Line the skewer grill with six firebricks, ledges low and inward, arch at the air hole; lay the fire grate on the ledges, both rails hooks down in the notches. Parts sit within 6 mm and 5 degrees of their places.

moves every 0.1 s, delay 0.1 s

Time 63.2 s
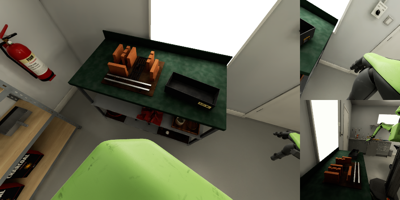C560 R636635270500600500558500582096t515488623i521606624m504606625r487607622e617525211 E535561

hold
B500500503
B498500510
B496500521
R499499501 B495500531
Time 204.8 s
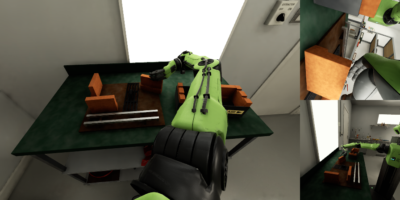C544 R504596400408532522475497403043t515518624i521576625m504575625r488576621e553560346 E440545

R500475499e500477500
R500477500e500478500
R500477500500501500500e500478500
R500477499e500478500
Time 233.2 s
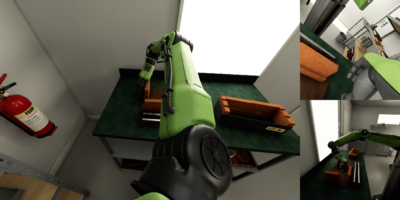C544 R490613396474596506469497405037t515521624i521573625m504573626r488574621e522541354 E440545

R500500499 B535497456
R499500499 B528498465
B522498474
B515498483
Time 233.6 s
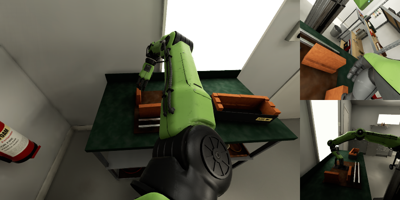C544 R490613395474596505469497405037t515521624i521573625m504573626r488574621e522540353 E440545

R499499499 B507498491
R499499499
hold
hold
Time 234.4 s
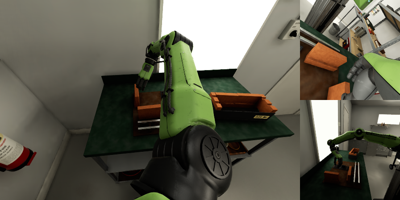C544 R489613396474596506469497405037t515521624i521573625m504573625r488574621e521540354 E440545

hold
hold
B500500500
R498501501500503499500
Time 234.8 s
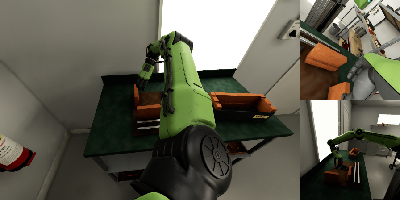C544 R489613396474596506469497405037t515521624i521573625m504573626r488574621e521540354 E440545

R496501502500507497500
R494501503500512495500
R492501504499515495500
R492501504499516495500
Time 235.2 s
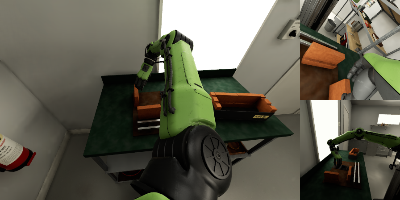C544 R488614397479597508459498409037t515521624i521573625m504573625r488574621e521540354 E440545

R492500505499516496500
R492499505499517496500
R492500505498517496500
R492500505498516497500
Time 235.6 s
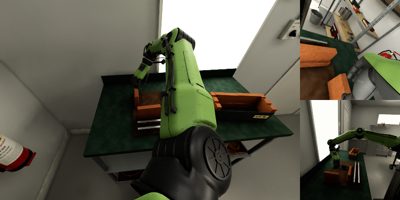C544 R485614399489599510435501424037t515521624i521573625m504573626r488574621e522538353 E440545

R491500504498516498500
R491500504498517498500
R492499504497517498500
R492499504497517498500
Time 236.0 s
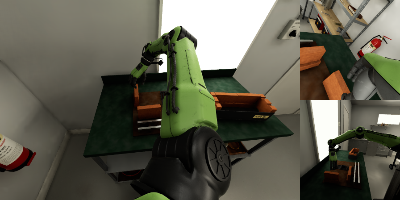C544 R481614401496600508418501442037t515521624i521573625m504573626r488574621e523537353 E440545

R492500504497516499500
R492500504497516499500
R492500504497516499500
R492500503497514500500
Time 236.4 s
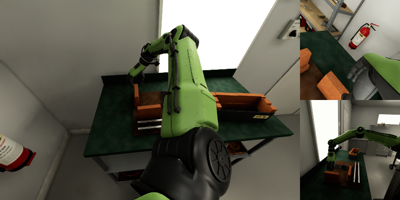C544 R478614403500600504407501464037t515521624i521573625m504573626r488574621e525536353 E440545

R494499502497512500500
R496499502498508500500
R497500501499505500500
R498500500500503501500
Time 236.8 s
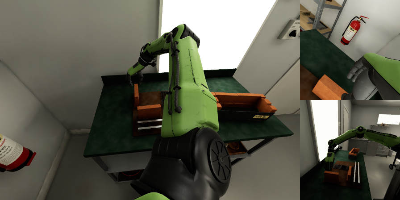C544 R476614404500600500402500479037t515521624i521573625m504573626r488574621e525536353 E440545

hold
R501500500500500500500
hold
hold
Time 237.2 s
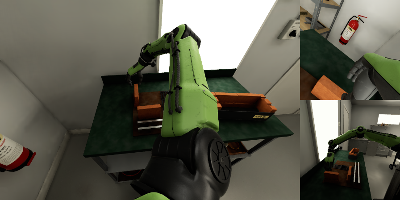C544 R475614404500600500402500481037t515521624i521573625m504573626r488574621e526536352 E440545

R499505499e500505500
R500513499e500513500
R500521500e500519500
R500525501e500522500
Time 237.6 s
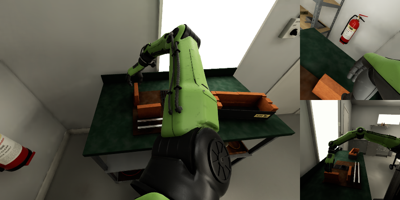C544 R475614404500600500402500481037t515521624i521573625m504573626r488574621e526535353 E440545

R500526501e500523500
R500523500e500522500
R499517500e499521500
R499509501e499513500
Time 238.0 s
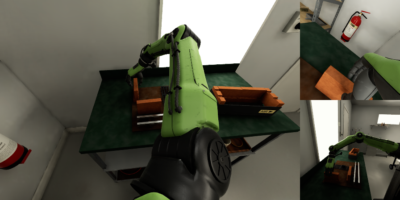C544 R475615403500600500402500481037t515521624i521573625m504573625r488574621e526535353 E440545

hold
R500499499
hold
hold
